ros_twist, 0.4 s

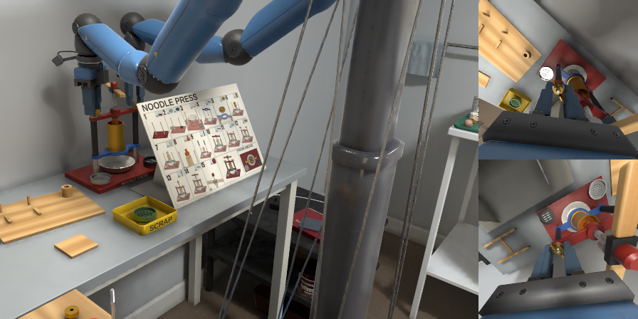R 628 7 222, 0 0 -100, 29 96 0, 24. L 629 157 222, 0 0 -100, 45 -89 0, 24. Base. Camera -467 909 595, 56 -74 -37, -78 -62 6

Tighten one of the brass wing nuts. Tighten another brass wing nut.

right_twist: {linear: {x: 0.001, y: 0.000, z: 0.041}, angular: {x: -0.01, y: 0.00, z: -0.17}}
right_gripper: {position: 0.024}
left_twist: {linear: {x: 0.000, y: 0.000, z: 0.040}, angular: {x: 0.00, y: 0.01, z: -0.17}}
left_gripper: {position: 0.024}
cmd_vel: {linear: {x: 0.000, y: 0.000}, angular: {z: 0.000}}
